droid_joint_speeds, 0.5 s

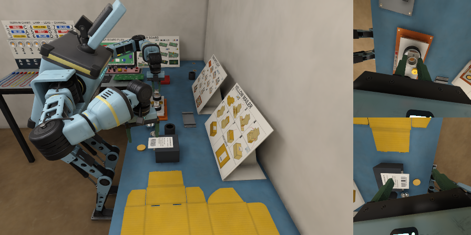R joints 119 79 -78 121 -83 102 -63, 398 -394 168, -1 -1 -100, -96 -27 1, 102. L joints 127 43 -99 118 -85 85 -17, 440 175 109, 0 0 -100, 100 -1 0, 27. Torso joints 400. Base. Camera 485 -1066 700, 6 83 -55, 100 -7 1

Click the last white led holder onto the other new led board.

[0.00, 0.00, 0.00, 0.00, 0.00, 0.00, 0.00, 0.08, -0.05, -0.03, -0.02, -0.01, -0.05, -0.03, 0.02, 1.00, 0.000, 0.000, 0.000, 0.000]
